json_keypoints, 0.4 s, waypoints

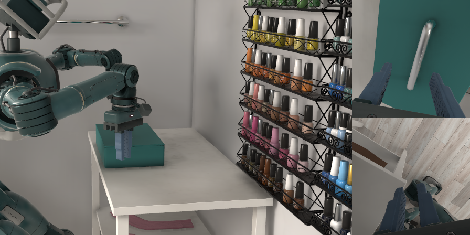R 318 -340 871, 0 0 -100, -70 -71 0, 18. L 410 268 863, 29 10 -95, -96 -1 -29, 55. Base. Camera 129 -1768 1273, 22 95 -20, 98 -22 2
{"right": {"points": [318.3, -339.4, 991.1, 331.5, -326.1, 871.1, 304.8, -353.0, 871.2]}, "left": {"points": [375.1, 256.7, 977.2, 374.0, 268.0, 852.0, 445.3, 268.4, 873.6]}, "base": [0.0, 0.0, 0.000]}

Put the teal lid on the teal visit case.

{"right": {"points": [318.3, -339.4, 991.4, 331.5, -326.2, 871.3, 304.8, -353.1, 871.4]}, "left": {"points": [372.7, 270.0, 1035.5, 353.8, 269.2, 908.8, 441.3, 270.5, 927.4]}, "base": [0.0, 0.1, 0.000]}
